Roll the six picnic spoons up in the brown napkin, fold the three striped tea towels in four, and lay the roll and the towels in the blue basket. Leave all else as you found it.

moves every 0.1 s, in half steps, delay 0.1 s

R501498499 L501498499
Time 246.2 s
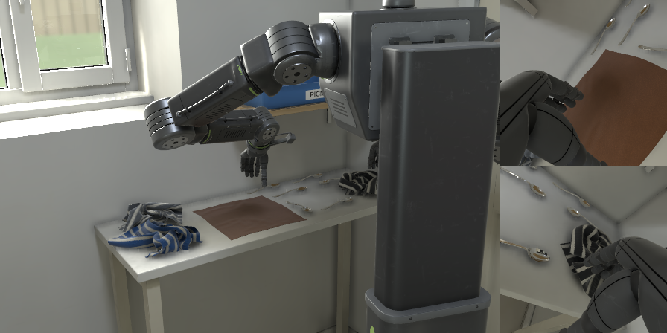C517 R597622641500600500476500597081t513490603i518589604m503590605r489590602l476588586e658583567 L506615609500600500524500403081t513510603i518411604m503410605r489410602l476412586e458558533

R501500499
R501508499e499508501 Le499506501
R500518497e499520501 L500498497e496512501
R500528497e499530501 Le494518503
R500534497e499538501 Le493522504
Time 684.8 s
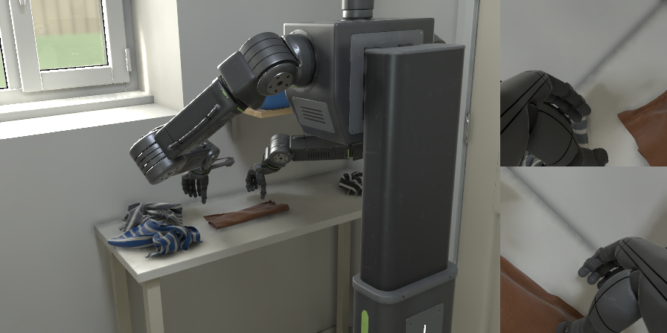C517 R504639649493599510446488583053t512507604i518572606m503572605r490573602l477574592e594589612 L463632622501599510538509408039t512487604i518435605m503435605r490434602l476433592e452574525

R491496462t500493500i500507499m500507500r500507500l500505498 L493478463497508497500t500503500m500498500r500498500l500498500
R491498462t500497500i500502500m500502500r500502500l500503499 L493478463499508499500i500498500m500498500r500498500l500498500
R493498460499502499500t500493500i500507500m500507500r500507500l500507497 L491476464499508499500t500503500i500498500m500497500r500498500l501498500
R493496460t500498500i500501500m500501500r500502500l500503499 L491476464499508499500i500498500r500498500l501498500
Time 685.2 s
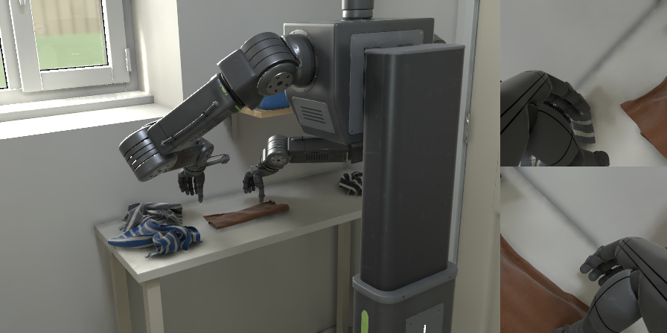C517 R502639642494599510446488583064t513501604i518578605m503578605r490578602l477578590e593591609 L461628616502600509534508406045t512489604i518432605m503432605r490432602l476430592e448570519

R493496460t500494500i500506500m500506500r500507500l500505498 L491476464500506497500t500502500i500498500m500498500r500498500l500498500
R494498464t500495500i500505500m500505500l500504498e490502493 L492478466499506499500i500498500
R496498476 L495486474499504499500m500499500r500499500l500499500
R499498487l500502499
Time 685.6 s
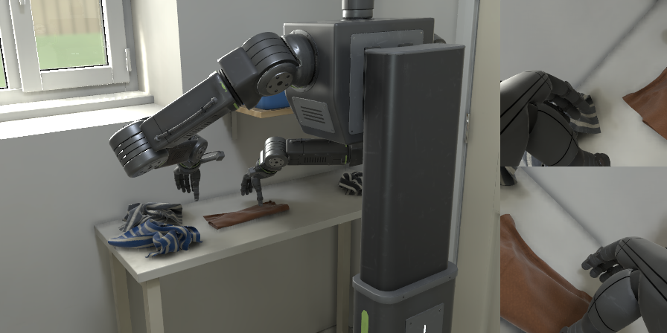C517 R500639636495599510447489584078t512494604i518585605m503584606r490585602l477584588e592592606 L459624610504600509530507405049t512491604i518430605m503430605r490430602l477428592e445566513

R502498496497500500500
L503498500
hold
hold
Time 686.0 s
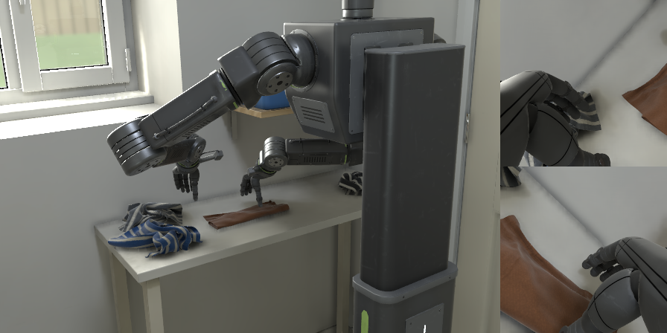C517 R500639635495600508447490584080t512493604i518585605m503585605r490585602l477585587e591592606 L459624609504600508530507405049t512492604i518429605m503430605r490429602l477427592e445565512

hold
hold
L504498499
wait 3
R500506500499500499500
R499514499497500497500 L503498500
R496520498494500497500
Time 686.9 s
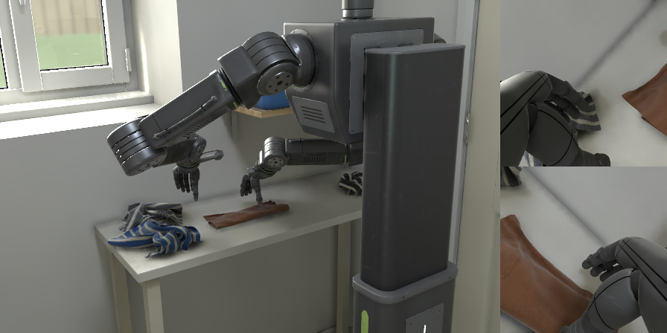C517 R500639635495600508447491584080t512493604i518585605m503585605r490585602l477585587e591592606 L459624609504600508530507405049t512492604i518429605m503430605r490429602l477427592e445565512

R496520498493502496500
R497520500493502496500
R499520499493500496500
R499522499494500497500
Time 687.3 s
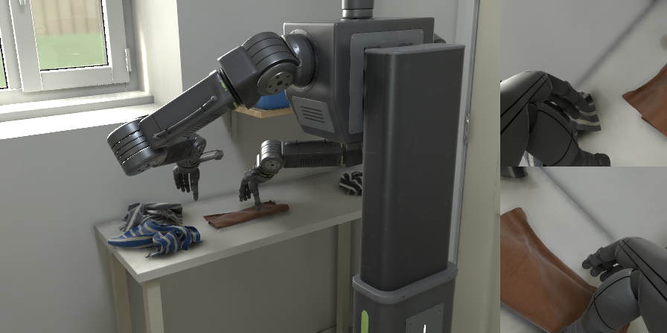C517 R499643635498600504447496585080t513493604i518585605m503585605r490585602l477585587e589592606 L459624609504600508530507405049t512492604i518429605m503430605r490429602l477427592e445565512

R499520499496500498500
R500522500
R501520499497500500500
R501522499
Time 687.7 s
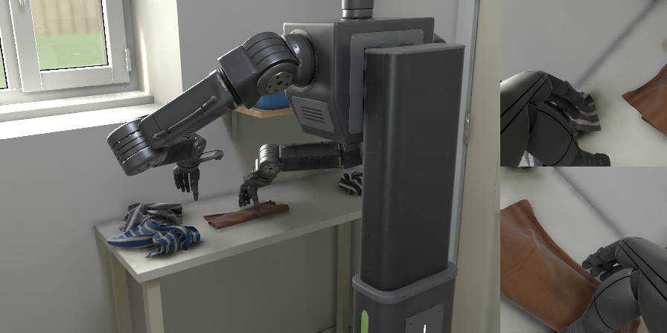C517 R499647635499600502447498585080t513493604i518585605m503585605r490585602l477585587e587592605 L459624609504600508530507405049t512492604i518429605m503430605r490429602l477427592e445565512

R501520499499500499500
R503514500
hold
hold
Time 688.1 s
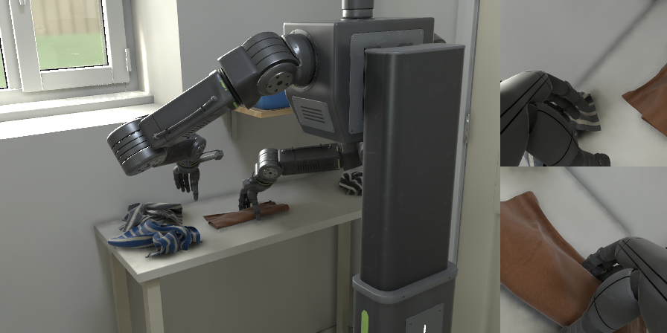C517 R499650634500600501447500585080t513493604i518585605m503585605r490585602l477585587e586592604 L459624609504600508530507405049t512492604i518429605m503430605r490429602l477427592e445565512

hold
Rt500503500i500497500m500498500r500498500l500498501
Rt500504501i500498501m500499500r500494500l500495502
Rt500509502i500496501m500498500
Rt500501500i499500500m500500499r500498500l500499501
Rt500504500i500498500m500499500r500498500l500499501
